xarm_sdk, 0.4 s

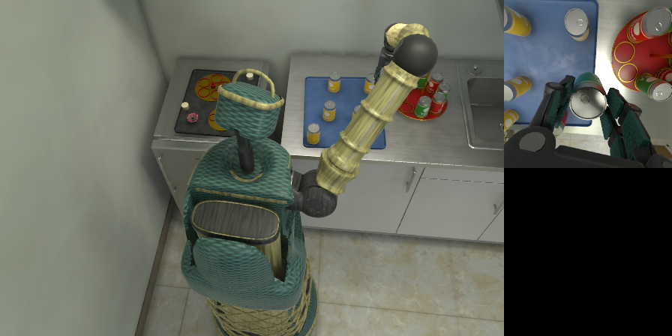R 700 -420 204, 0 0 -100, -13 -99 0, 50. Base. Camera -691 -262 1602, 52 18 -83, 21 -98 -8
arm.set_servo_cartesian([700.2, -420.2, 204.2, -179.8, 0.2, -7.8])
arm.set_gripper_position(383)
base.move(0.0, 0.0, 0.0)

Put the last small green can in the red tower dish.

arm.set_servo_cartesian([761.3, -491.3, 186.7, -180.0, -0.3, -0.9])
arm.set_gripper_position(309)
base.move(0.1, 0.0, 0.0)
